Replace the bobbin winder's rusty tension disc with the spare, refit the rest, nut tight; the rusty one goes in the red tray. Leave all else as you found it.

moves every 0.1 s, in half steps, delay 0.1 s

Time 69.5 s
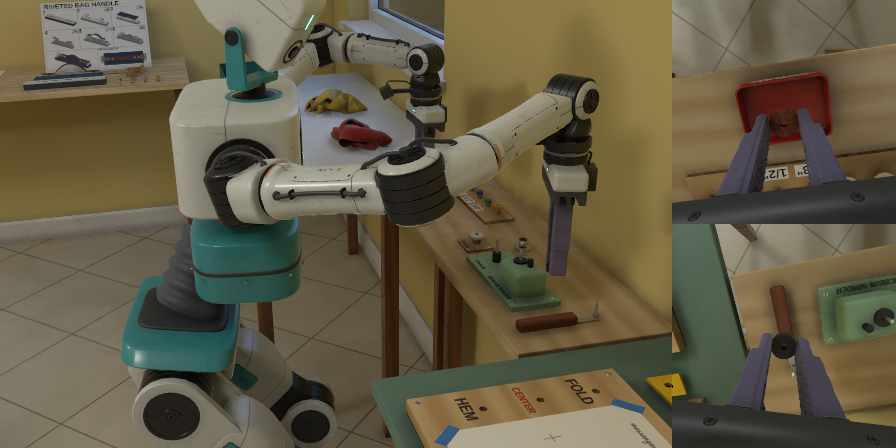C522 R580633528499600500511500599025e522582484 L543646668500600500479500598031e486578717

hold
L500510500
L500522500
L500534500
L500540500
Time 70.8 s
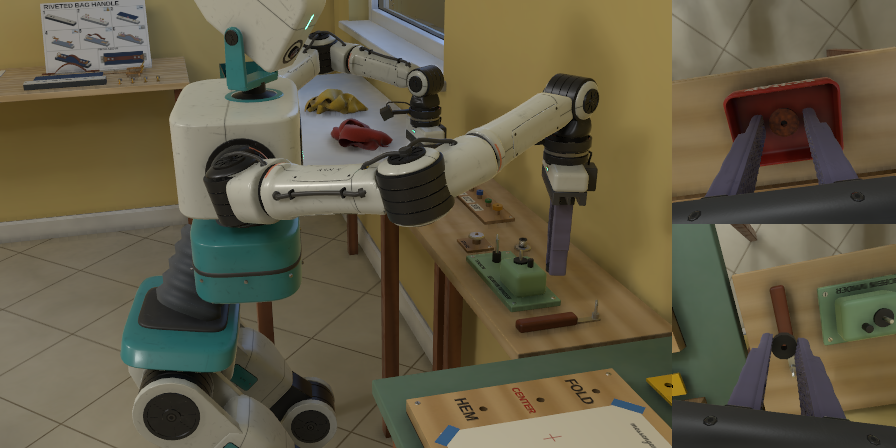C522 R580633528499600500511500599025e522582484 L543657668500600500479500598042e487582717

hold
L500488500e497490499
L500472500e495482498
L500454500
L502444499
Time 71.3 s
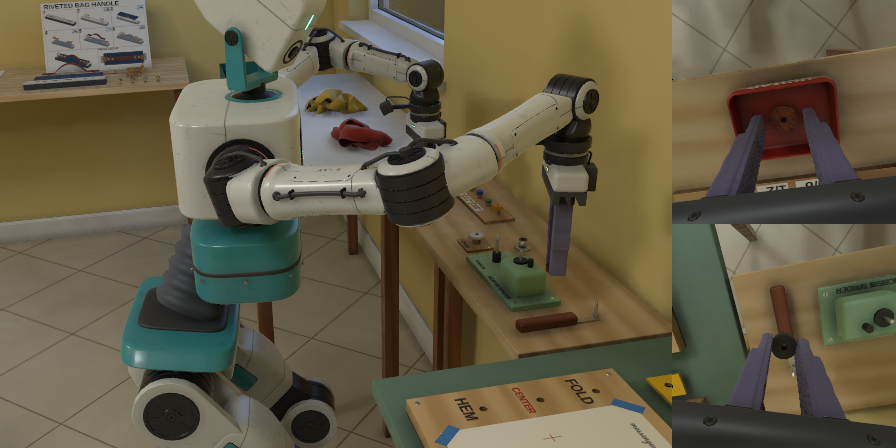C522 R580633528499600500511500599025e522582484 L543650668500600500479500598042e486579717

L502438495
L504438486500500500504
L510448465
L520464441
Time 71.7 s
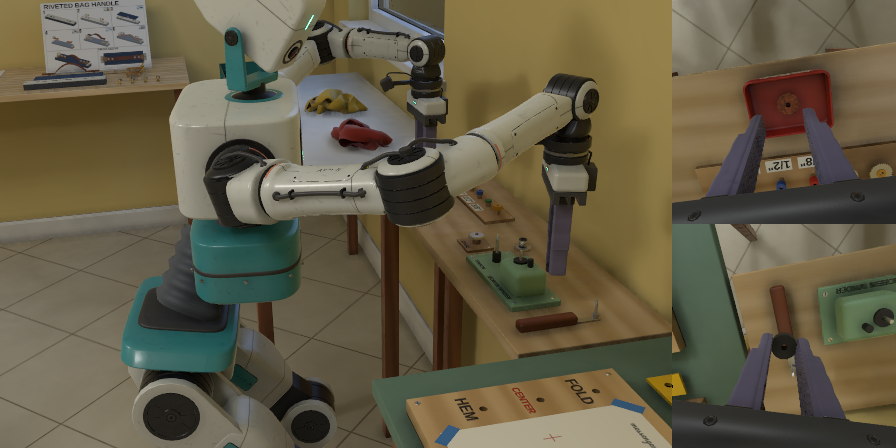C522 R580633528499600500511500599025e522582484 L545638663500600500479500598042e488575714

L526482422e554468452
L531494410e560470442
L530498406e561476437
L531500403e559482433
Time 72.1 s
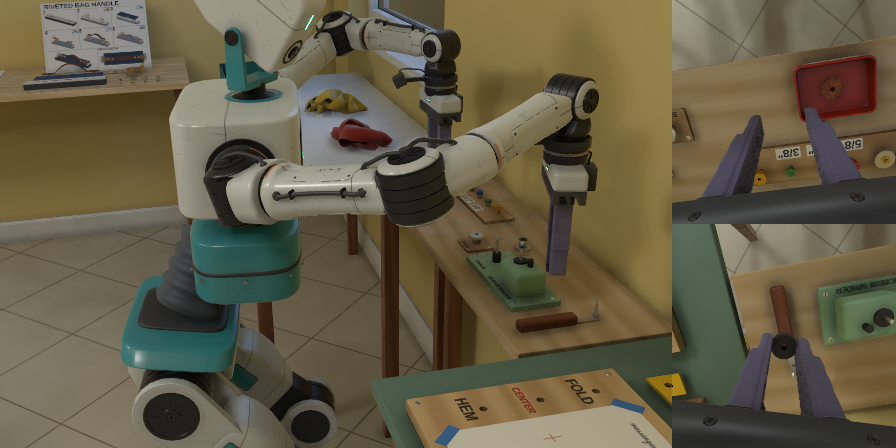C522 R580633528499600500511500599025e522582484 L551636643500600501479499598046e501568702

L532500405e555486429
L532500405e551490426
L530500404e547494424
L529502407e542498422
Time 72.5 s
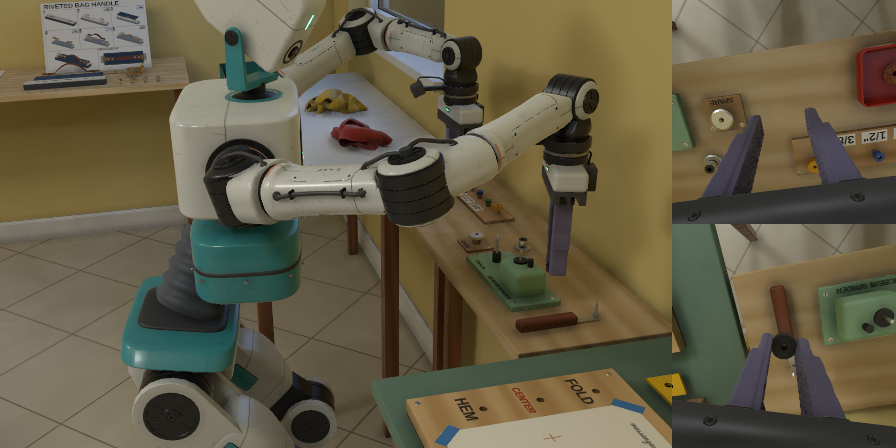C522 R580633528500600500511500599025e522582484 L558636622499600501479499598046e513566685

L527508417e536504428
L525518429e529508436
L517534452
L508550473
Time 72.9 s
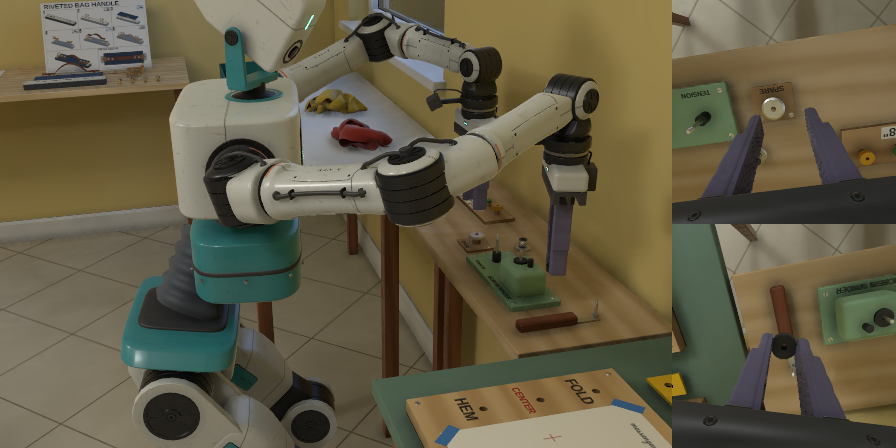C522 R580633528499600500511500599025e522582484 L563642608499600501479499598046e520568670

L506546490
L501534497
L500518500
hold
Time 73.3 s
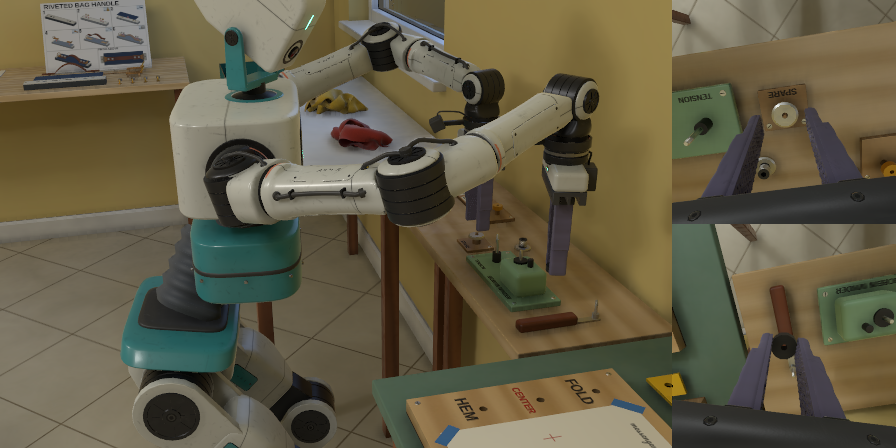C522 R580633528499600500511500599025e522582484 L563648607500600500479500598046e522572670

hold
hold
L500510500
L501524502
L501528502
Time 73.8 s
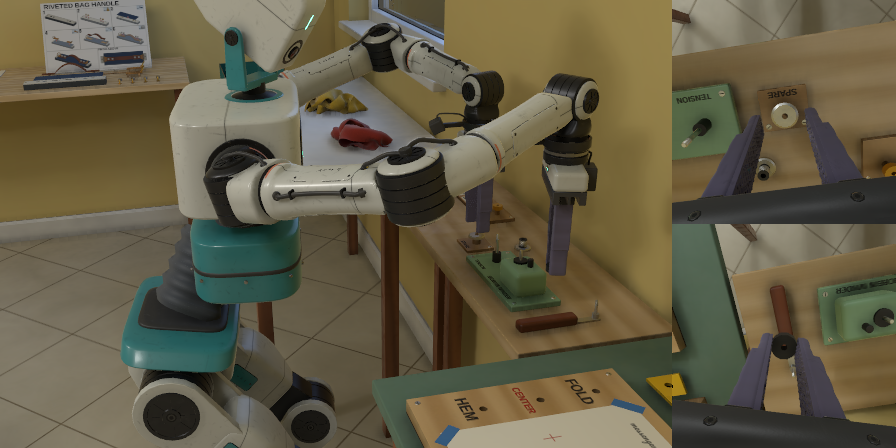C522 R580633528499600500511500599025e522582484 L563650608500600500479500598046e522573670

L500524500
L500516500
hold
hold
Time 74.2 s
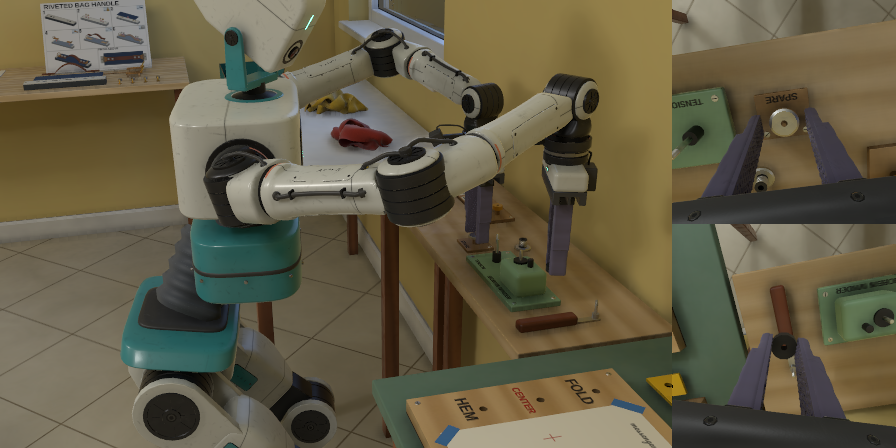C522 R580633528499600500511500599025e522582484 L563654608500600500479500598046e523575670

L500498500500500500477
hold
hold
hold
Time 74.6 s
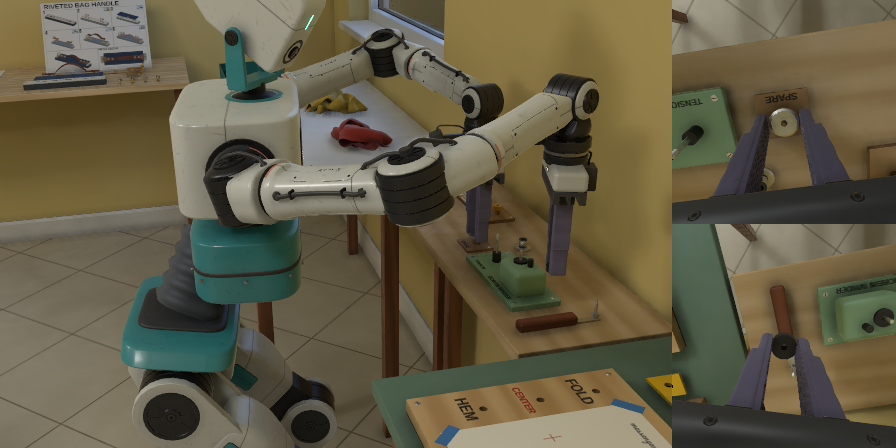C522 R580633528499600500511500599025e522582484 L563654608500600500479500598031e523575670

hold
hold
L500488500
L500474500e493480499
L500454500
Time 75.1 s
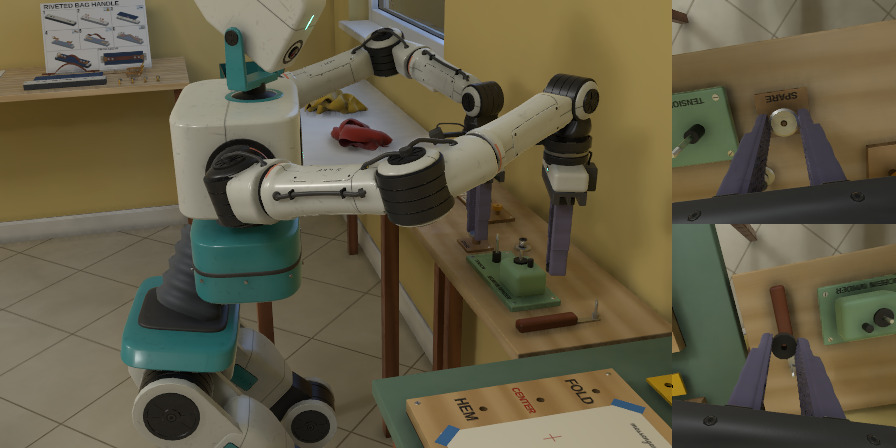C522 R580633528499600500511500599025e522582484 L563651608500600500479500598031e522573670

L499442498
L501442490
L505450477
L511464453
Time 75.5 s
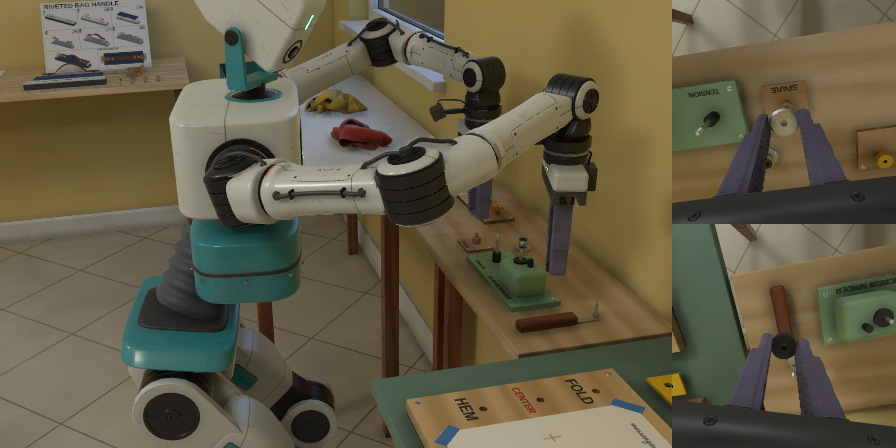C522 R580633528499600500511500599025e522582484 L564639605500600500479500598031e521568667

L514478431
L516490421e510500419
L517498422e505504422
L515506439
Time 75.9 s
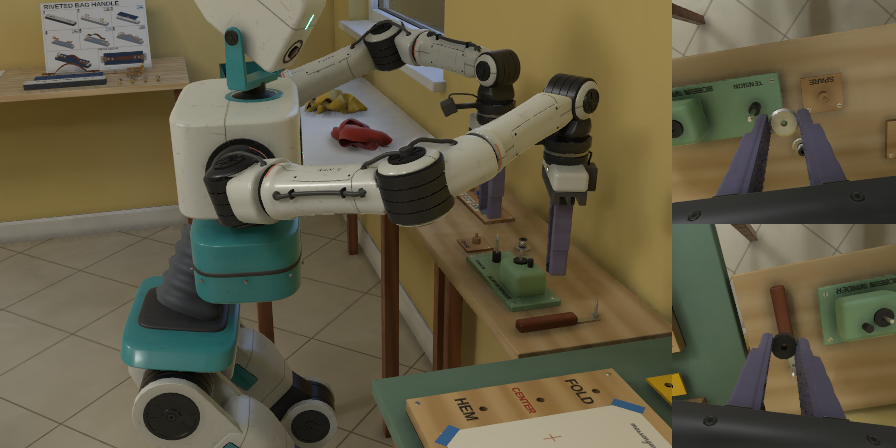C522 R580633528499600500511500599025e522582484 L567636589499600501479499598031e523568650

L509514458
L506518478
L502520492
L502514499
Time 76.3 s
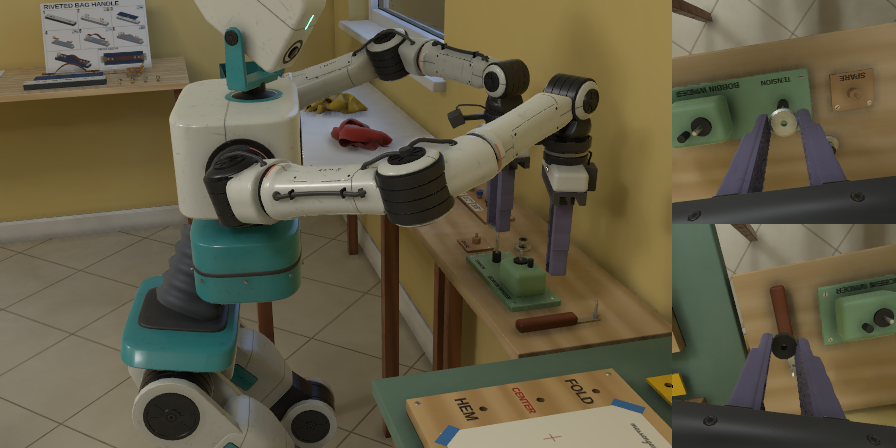C522 R580633528499600500511500599025e522582484 L568639583500600500479500598031e524571644

hold
L500500500
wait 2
L500504500
L500508500
L500512500
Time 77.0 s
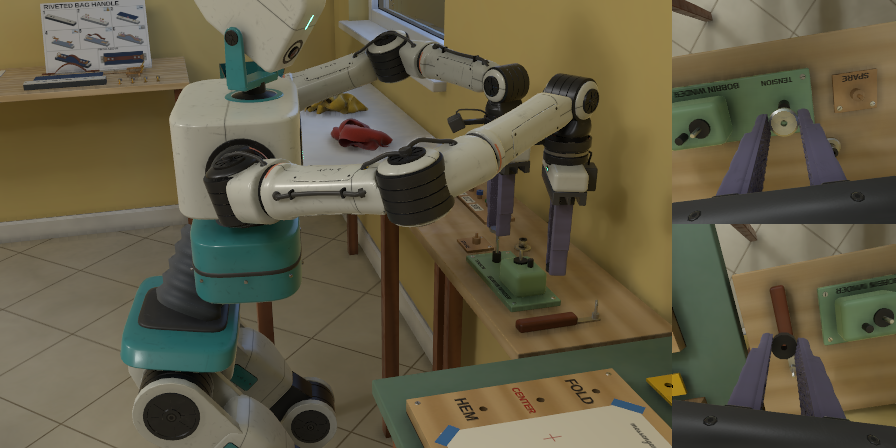C522 R580633528499600500511500599025e522582484 L568641583500600500479500598031e525572644

L500512500
L500512500
L500510500
L500510500
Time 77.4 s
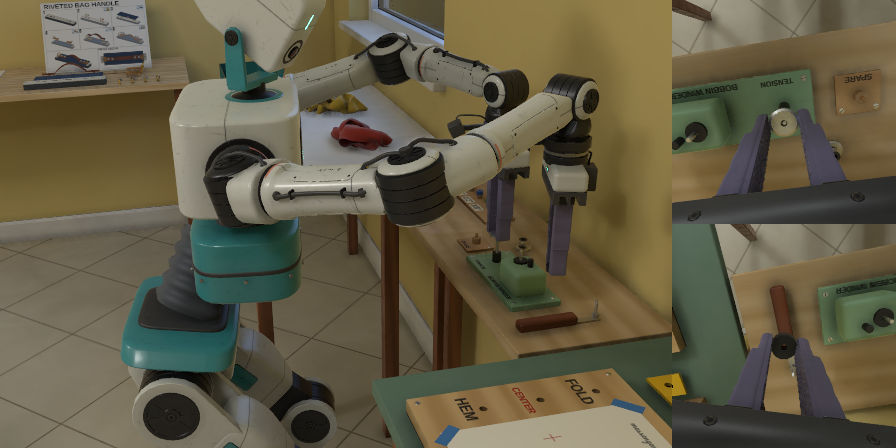C522 R580633528499600500511500599025e522582484 L568643583500600500479500598031e525573644

L501510502
L501510502
L500510500
L500512500
